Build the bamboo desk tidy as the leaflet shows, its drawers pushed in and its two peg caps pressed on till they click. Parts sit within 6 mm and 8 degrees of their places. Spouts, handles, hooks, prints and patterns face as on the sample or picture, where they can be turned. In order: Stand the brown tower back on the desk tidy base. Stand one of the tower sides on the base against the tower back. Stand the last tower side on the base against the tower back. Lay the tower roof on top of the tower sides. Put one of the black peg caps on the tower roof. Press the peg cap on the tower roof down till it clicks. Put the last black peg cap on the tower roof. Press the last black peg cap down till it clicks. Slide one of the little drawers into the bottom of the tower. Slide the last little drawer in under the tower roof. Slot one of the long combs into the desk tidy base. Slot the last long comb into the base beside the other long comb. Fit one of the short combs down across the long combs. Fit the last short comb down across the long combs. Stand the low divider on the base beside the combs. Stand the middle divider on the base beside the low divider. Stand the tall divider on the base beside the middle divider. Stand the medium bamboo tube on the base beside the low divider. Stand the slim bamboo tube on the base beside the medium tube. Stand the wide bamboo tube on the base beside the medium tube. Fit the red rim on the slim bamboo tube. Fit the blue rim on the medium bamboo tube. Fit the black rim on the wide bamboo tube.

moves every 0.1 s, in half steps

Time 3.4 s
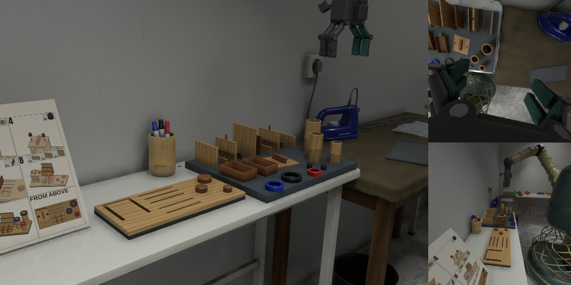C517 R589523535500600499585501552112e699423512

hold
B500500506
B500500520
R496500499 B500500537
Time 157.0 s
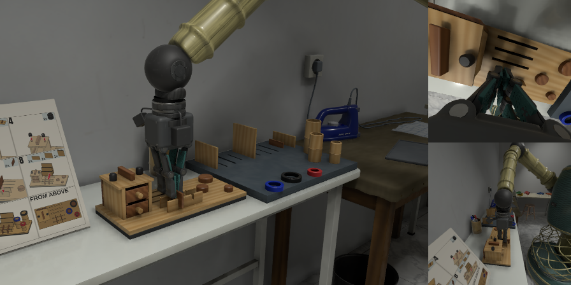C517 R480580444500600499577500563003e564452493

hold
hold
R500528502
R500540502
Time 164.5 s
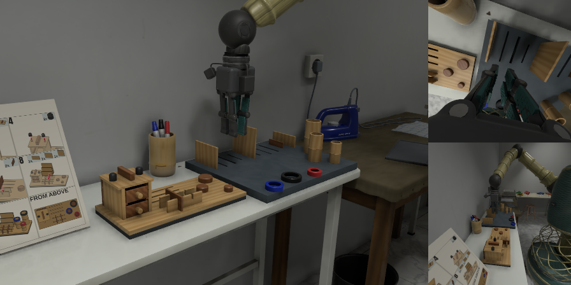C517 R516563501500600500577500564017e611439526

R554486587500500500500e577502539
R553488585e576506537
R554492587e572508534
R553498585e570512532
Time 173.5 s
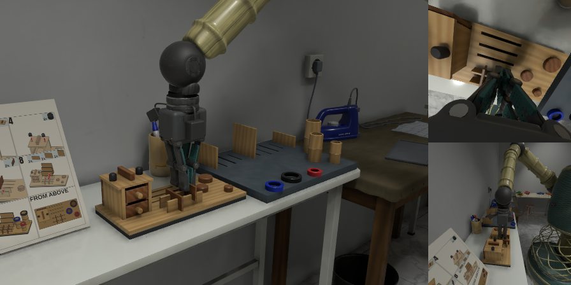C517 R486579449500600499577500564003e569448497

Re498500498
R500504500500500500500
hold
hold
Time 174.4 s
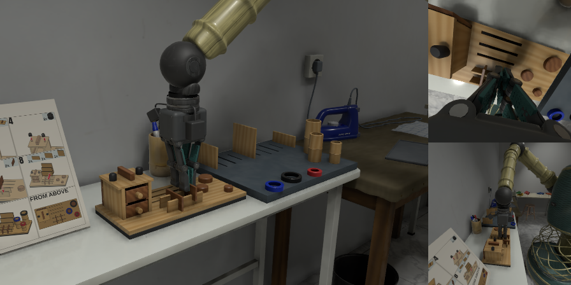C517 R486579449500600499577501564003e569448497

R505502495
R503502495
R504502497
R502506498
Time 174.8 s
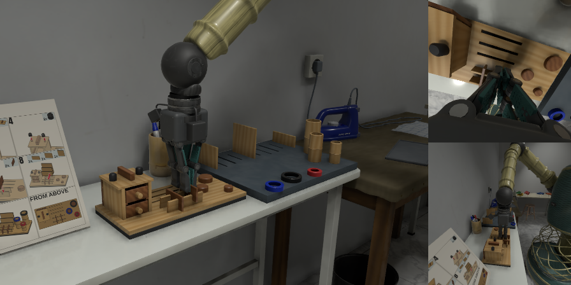C517 R487579449500600499577501564003e569447496

R500508500
R498510500
R500510502
R500508500
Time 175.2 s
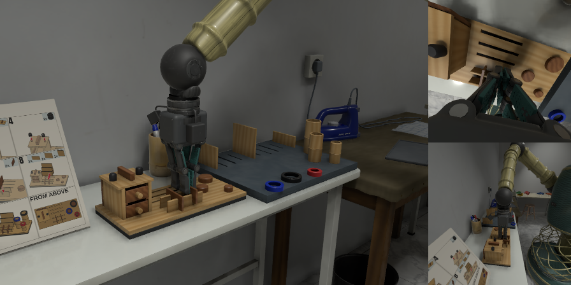C517 R486580449500600499577501564003e569448496

hold
hold
R500504500
R500502500
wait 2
R500502500500500500510
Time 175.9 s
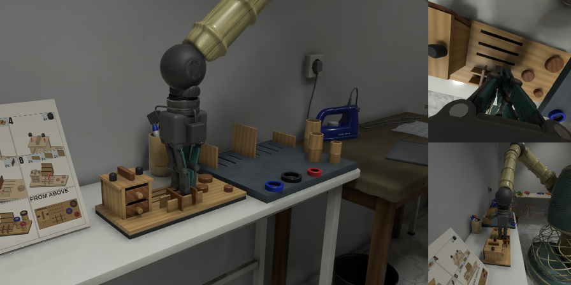C517 R486580449500600499577500564003e569448496

R500502500500500500507
R502502500
hold
hold
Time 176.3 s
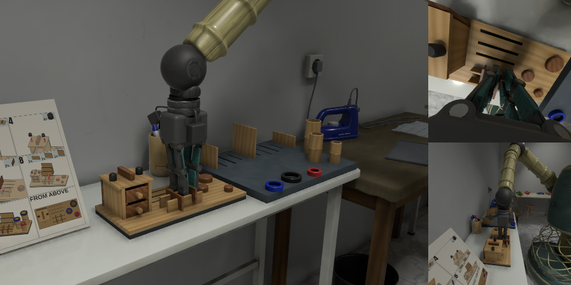C517 R487581449500600499577500564013e569448496

hold
R500490500
R500482500
R500476500502500500500
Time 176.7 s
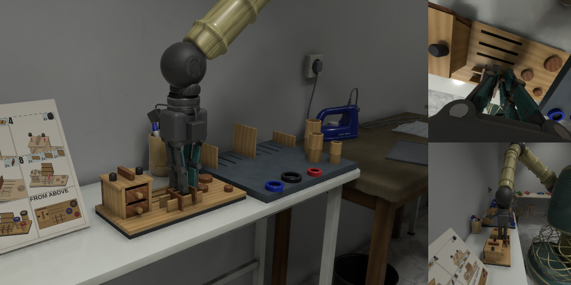C517 R487579449500600499577501564013e569447496

R500478500
R500488498
hold
R500500500
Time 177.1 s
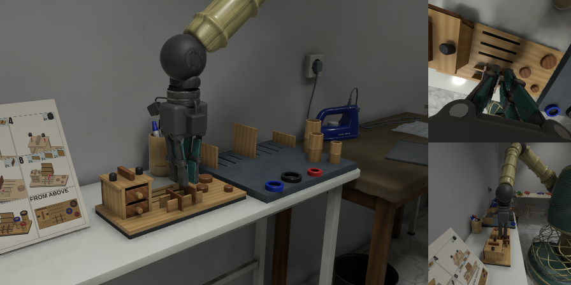C517 R487576449500600500577500564013e570445495

hold
R500500500500500502487
hold
hold
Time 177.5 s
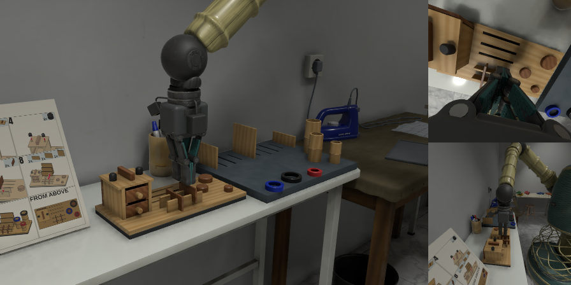C517 R487576449500600500577500564000e570445495

hold
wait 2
R500502500
R500508500
R500514500e492512503
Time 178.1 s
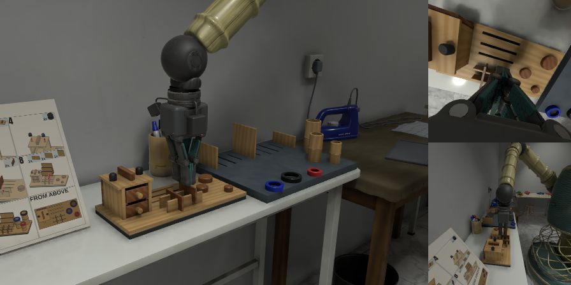C517 R487576449500600500577500564000e570445495

R500516500e492512503
R500518500e492510499
R500518498e491510497
R502518498
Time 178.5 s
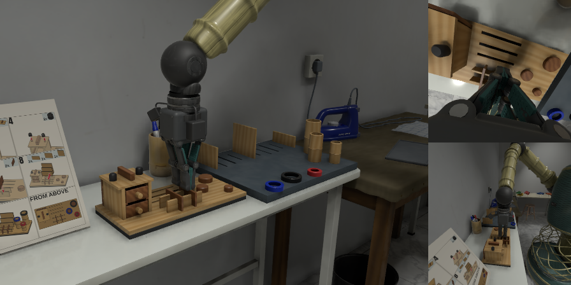C517 R486579449499600500577500564000e569447496

R502522498
R502526500
R502528500
hold
hold
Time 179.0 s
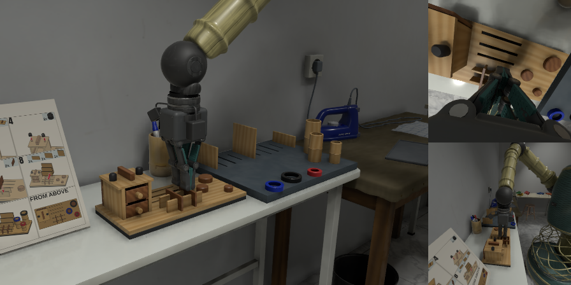C517 R486579449499600500577501564000e569447496

R502522498
R502514498
R502504498
R502494498
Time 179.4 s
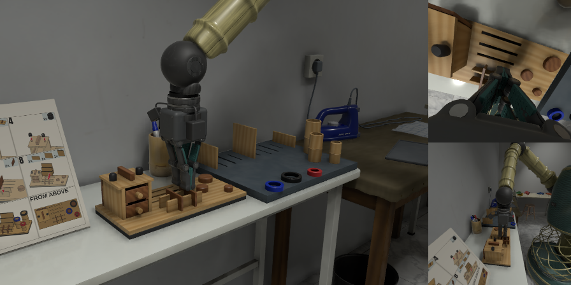C517 R486579449500600500577500564000e569447495

R502492498
R500494500
hold
hold
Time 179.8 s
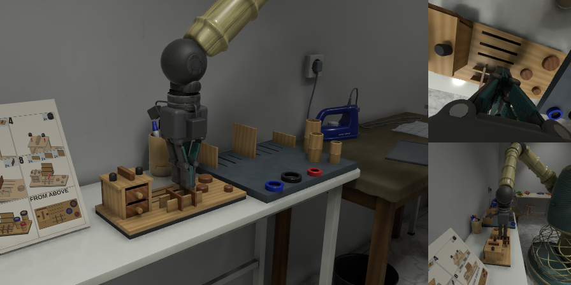C517 R486578449500600500577500564000e570446495

R500486500500500500518e505498505
R505472505e513490508
R516466524e529480520
R531466546e543478532
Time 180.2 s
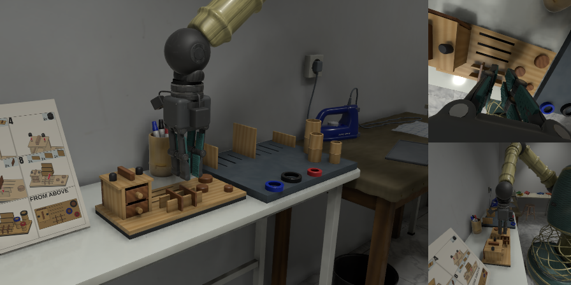C517 R489572452500600500577500564018e573444497

R545472568e558478548
R555480585e567482556
R560484590e572484558
R560486590e573486556
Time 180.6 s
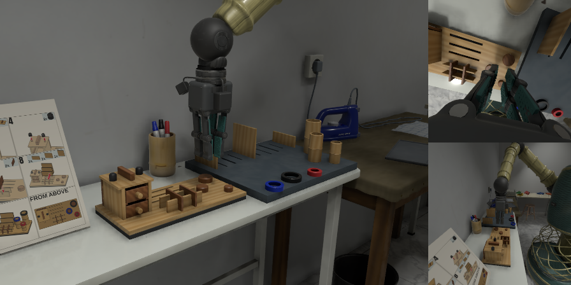C517 R501568470499600500577501564018e587439509

R560486590502500498500e573490556
R560486590e577492553
R560484590e578494549
R560484590e582496546
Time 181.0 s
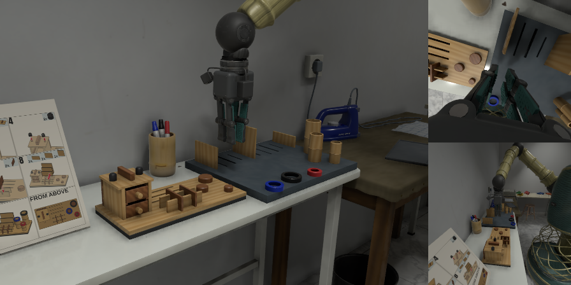C517 R514565490500600500577500564018e604437521

R558486590e582498544
R558486590e583500542
R558484590e583502540
R560488590e583506538
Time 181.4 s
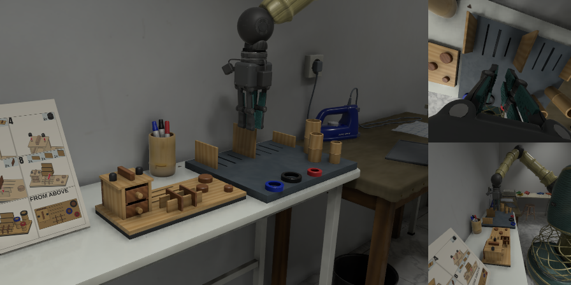C517 R527561510500600500577500564018e623438530

R560494590e580510534
R560502590e578516533
R558510588e572520532
R558520588e567524530
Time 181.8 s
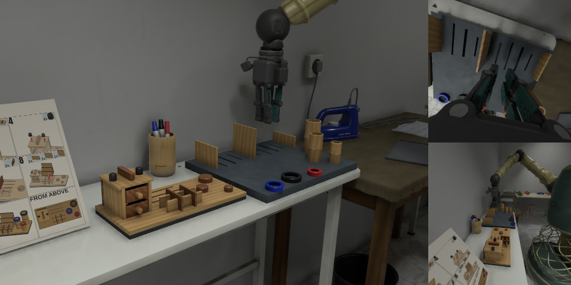C517 R540563529500600500577500564018e640441538

R558528586e561528529
R555534585e557530528
R551534579500498500500e550530525
R545530570e543528520
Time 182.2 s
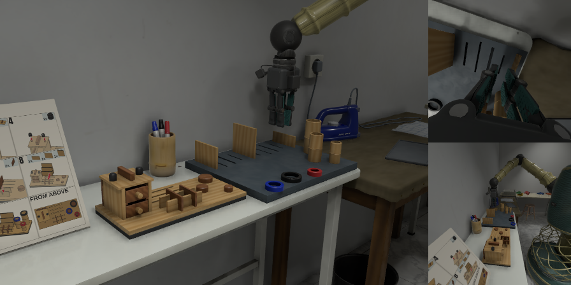C517 R552570547500600499576501565018e653448545

R534520549502500500500e530520512
R521512529
R506504513
hold
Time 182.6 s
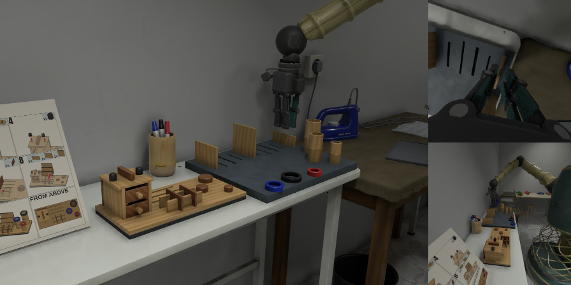C517 R556572553500600500576500565018e658451546

R500500500
hold
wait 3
R498508498
R498520498498500498500
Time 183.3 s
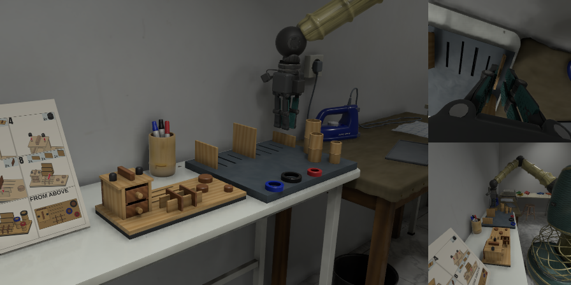C517 R556574553500600500576500565018e658451546

R498530498
R498534500
R500528498e487514508
R500518498e493512507
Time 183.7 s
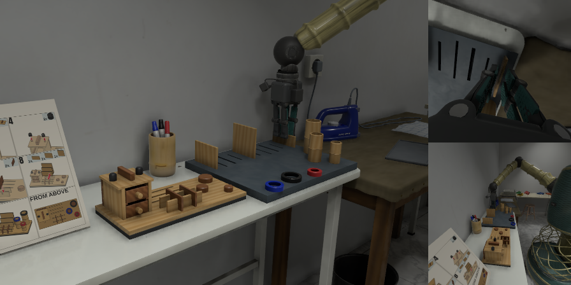C517 R556580553501600499576500565018e654454548

R500508498500500500500e496506503
R500504500
hold
hold
R500498498500500500482
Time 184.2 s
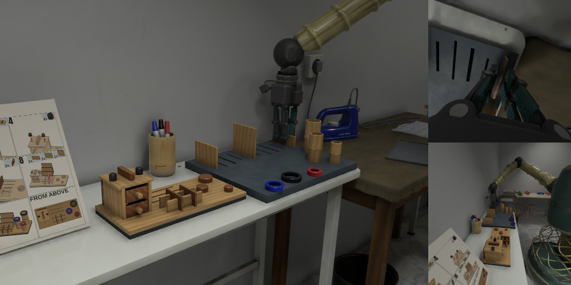C517 R556581553501600499576500565018e654455548

hold
hold
R500500500
hold
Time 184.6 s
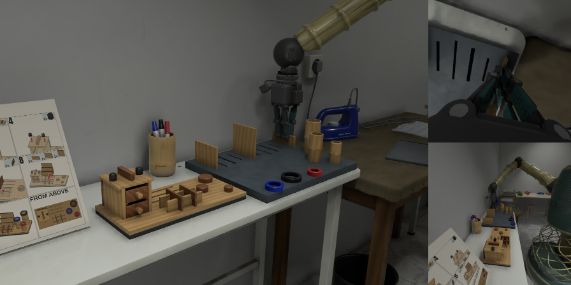C517 R556581553501600499576500565004e654455548

hold
R500486500
R498470498
R495454495500498500500
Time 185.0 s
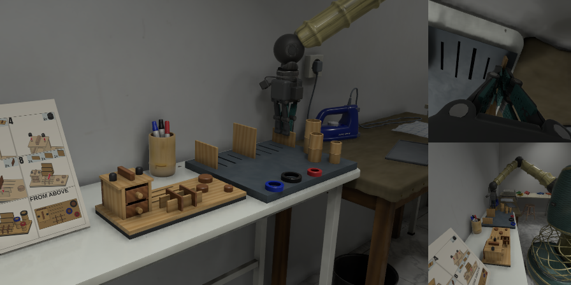C517 R555578553501600499576500565004e655453548

R490446485500494500500e511480490
R476442465500486500500e498480488
R461442445500476500500e479476483
R449444433502470498500e465474481
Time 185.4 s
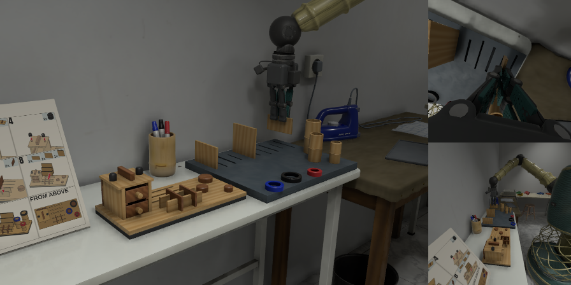C517 R549564544501600500567500574004e654448545

R444444428500468500500e459476482
R442450424500468500500e457478482
R444456422498466500500e453482481
R441466420498464500500e445488482
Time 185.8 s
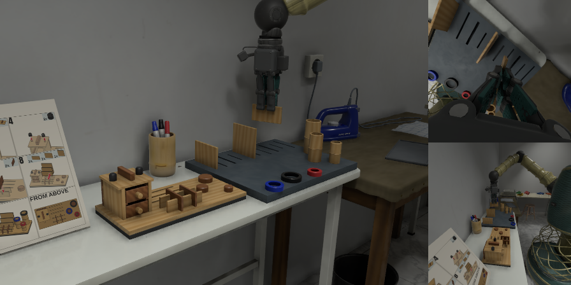C517 R538555530501600500549499587004e645443540

R437476417498464500500e439492483
R437492417500464500500e431498484
R437504417500464502500e427504485
R437512417498464502500e425508483
